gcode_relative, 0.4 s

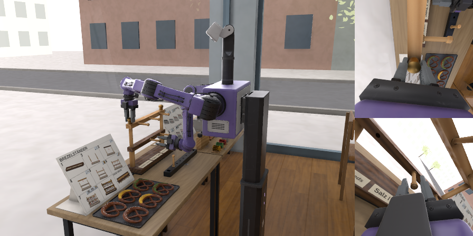R 538 -134 149, 100 1 1, -1 -50 87, 34. L 619 65 330, 0 0 -100, -99 14 0, 33. Base. Camera -391 1602 792, 40 -88 -24, -91 -41 -1

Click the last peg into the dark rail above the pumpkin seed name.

T1 G91 G1 X-12.6 Y0.4 Z0.7
T2 G91 G1 X0.0 Y0.0 Z0.0 A0.0 B0.0 C0.0 S0.0
